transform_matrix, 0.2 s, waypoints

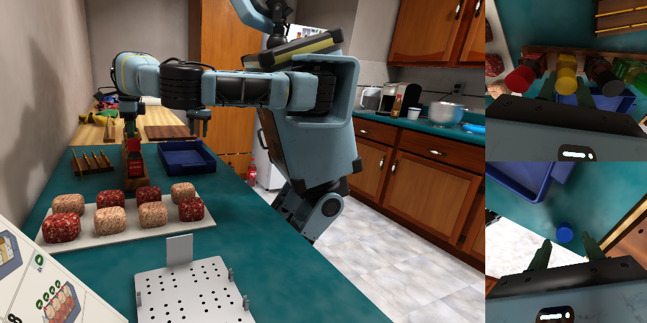R 332 -371 67, 1 -1 -100, 86 -50 1, 58. L 551 28 142, -1 -1 -100, 8 -100 1, 36. Base. Camera 355 932 378, -18 -93 -32, -98 17 7
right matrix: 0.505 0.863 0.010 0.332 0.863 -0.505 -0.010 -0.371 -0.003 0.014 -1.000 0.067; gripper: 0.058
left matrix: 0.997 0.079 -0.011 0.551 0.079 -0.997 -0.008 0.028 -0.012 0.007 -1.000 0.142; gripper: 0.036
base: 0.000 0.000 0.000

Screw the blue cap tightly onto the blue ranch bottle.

right matrix: 0.509 0.861 0.008 0.333 0.861 -0.509 -0.012 -0.371 -0.006 0.013 -1.000 0.068
left matrix: 0.961 -0.276 -0.003 0.552 -0.276 -0.961 -0.013 0.029 0.000 0.014 -1.000 0.142; gripper: 0.030
